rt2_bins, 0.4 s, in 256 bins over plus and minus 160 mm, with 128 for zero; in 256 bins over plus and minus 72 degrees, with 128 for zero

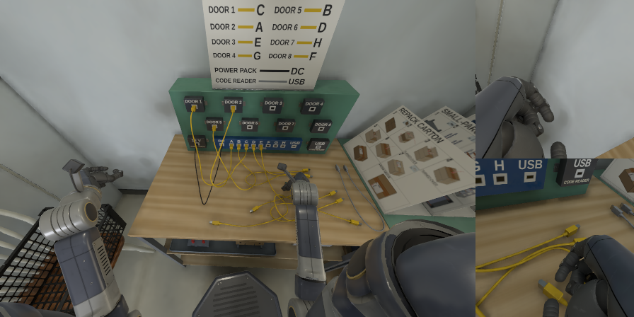R 457 -295 48, 37 19 -91, 52 -86 3, 11, tips 17 28 106, 17 65 107, 6 43 74, -10 40 66, -22 39 59. L 510 351 221, 79 -31 -52, -38 -93 -3, 15, tips 17 -26 107, 17 -68 108, 7 -44 74, -10 -40 66, -21 -39 59. Base. Head -9 48. Camera 110 -12 648, 66 -11 -74, -16 -99 0

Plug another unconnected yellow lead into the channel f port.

0 128 129 126 131 128 97 225 128 128 128 128 128 128 128 128 128 128 128 128 128 128 128 128 128 128 128 128 128 215 128 128 128 128 128 128 128 128 128 128 128 128 128 128 128 128 128 128 128 128
